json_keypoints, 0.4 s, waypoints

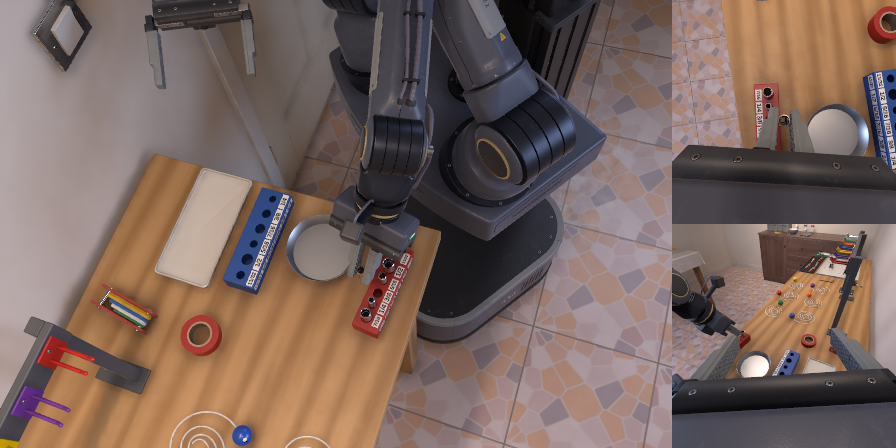R 387 -83 310, 48 81 -34, 87 -48 8, 110. L 362 200 105, 45 18 -88, 36 -93 0, 13. Camera 492 503 1013, -15 -39 -91, -80 58 -12
{"right": {"points": [328.9, -180.4, 350.2, 330.2, -52.0, 304.1, 443.4, -114.9, 315.1]}, "left": {"points": [308.1, 179.2, 210.4, 367.7, 185.0, 105.1, 355.8, 215.7, 105.3]}}

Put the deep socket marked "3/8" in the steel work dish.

{"right": {"points": [329.2, -180.3, 350.0, 330.4, -52.0, 303.7, 443.6, -114.9, 314.8]}, "left": {"points": [329.8, 134.2, 206.2, 385.7, 116.1, 101.1, 388.3, 135.9, 101.0]}}
